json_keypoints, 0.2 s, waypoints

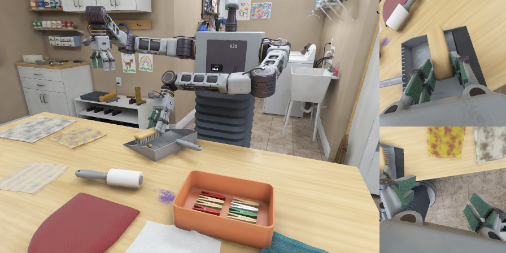R 478 -495 285, -1 0 -100, -43 -91 0, 112. L 544 -191 64, 63 -4 -77, -30 -93 -19, 45. Camera 1381 292 464, -86 -33 -38, -37 93 1
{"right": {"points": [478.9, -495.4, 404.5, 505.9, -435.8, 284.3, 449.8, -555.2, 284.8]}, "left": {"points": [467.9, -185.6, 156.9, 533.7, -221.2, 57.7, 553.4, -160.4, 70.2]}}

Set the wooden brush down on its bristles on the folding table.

{"right": {"points": [478.7, -495.7, 404.5, 505.8, -436.0, 284.3, 449.6, -555.4, 284.8]}, "left": {"points": [471.1, -208.1, 177.3, 536.6, -242.9, 78.9, 556.2, -191.7, 89.7]}}
